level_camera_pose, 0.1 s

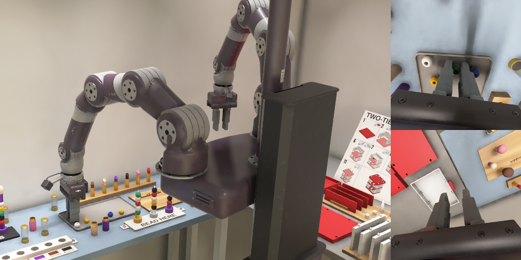R 122 661 1964, 0 100 -1, -93 0 -38, 26. L -341 882 1665, 0 100 0, -53 0 85, 16. Base. Camera 902, 2 33 94, 100 -5 0
R530665741500600499407500462026 L415721666500600500447500585016 B500500500

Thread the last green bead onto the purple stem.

L415716666500600500445500584011
